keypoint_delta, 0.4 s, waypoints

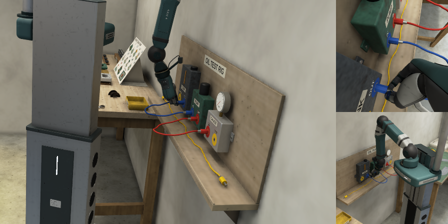R 104 490 1607, 45 65 61, 7 66 -75, 0, tips 13 42 122, 15 62 126, 7 45 62. Base. Camera 584, 4 32 95, 99 -13 0

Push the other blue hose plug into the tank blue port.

R498503496503500498504500498t500499500i500501500m500500500 B500500500
